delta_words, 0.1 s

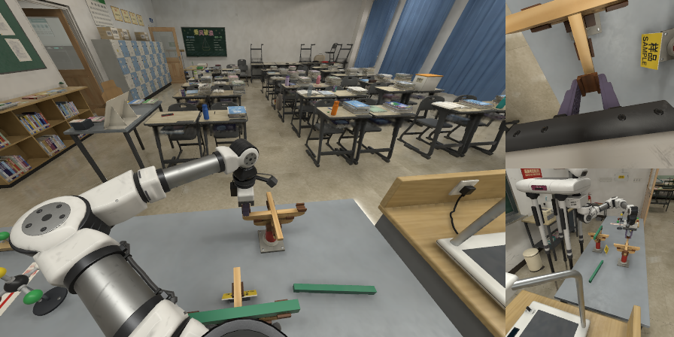R -25 459 391, 0 100 0, 10 0 -99, 29. Base. Camera 682, 0 59 81, 100 0 0

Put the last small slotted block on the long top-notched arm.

R down 10 tipright 1 close 29
